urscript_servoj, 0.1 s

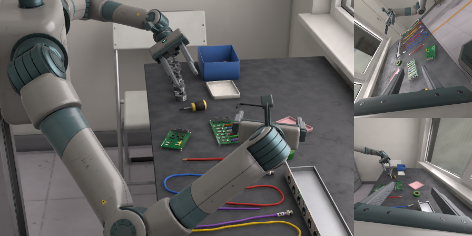R joints 31 42 5 96 110 -86 134, 616 -314 241, 30 92 -24, 95 -32 -5, 128. L joints 34 75 -44 126 -65 38 -88, 491 209 140, 26 -85 -46, -82 6 -57, 61. Torso joints 615. Camera 219 -1539 902, 12 88 -46, 99 -14 -1
servoj([0.5347, 0.7362, 0.0950, 1.6726, 1.9256, -1.4924, 2.3431]) # right
rq_move(0) # right
servoj([0.5860, 1.3042, -0.7665, 2.2031, -1.1323, 0.6629, -1.5329]) # left
rq_move(134) # left
set_torso([0.615])

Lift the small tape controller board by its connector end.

servoj([0.7573, 1.1941, -0.8806, 2.3202, -1.5480, 0.8302, -1.1503]) # left
